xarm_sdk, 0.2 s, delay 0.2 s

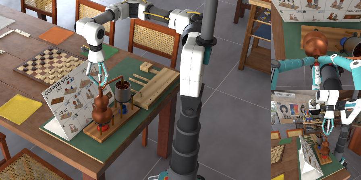R 463 13 343, -2 -2 -100, -74 -67 2, 8, tips 0 -9 199, 10 6 199, -10 6 200. Base. Camera -121 1396 1496, 22 -75 -63, -96 -28 0
arm.set_servo_cartesian([463.0, 12.8, 342.7, 178.6, 0.1, -47.7])
arm.set_gripper_position(39)
arm.move_thumb(0.0, -8.6, 199.2)
arm.move_index(9.6, 5.7, 199.4)
arm.move_middle(-9.7, 5.9, 199.5)
base.move(0.0, 0.0, 0.0)

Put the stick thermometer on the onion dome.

arm.set_servo_cartesian([462.9, 12.3, 326.6, 178.6, 0.0, -47.7])
arm.set_gripper_position(0)
arm.move_thumb(0.0, -4.9, 197.4)
arm.move_index(3.4, 2.7, 197.4)
arm.move_middle(-1.9, 1.7, 196.5)
base.move(0.0, 0.1, 0.0)
